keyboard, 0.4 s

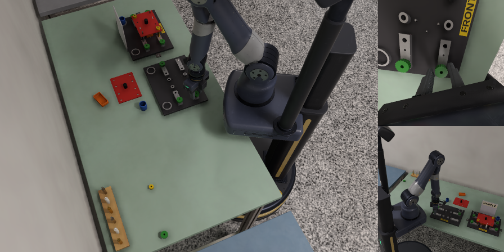R 24 1270 890, 0 100 0, 67 0 74, 33. Base. Camera 2134, 0 87 50, 100 1 0

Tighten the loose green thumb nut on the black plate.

> d1 q48
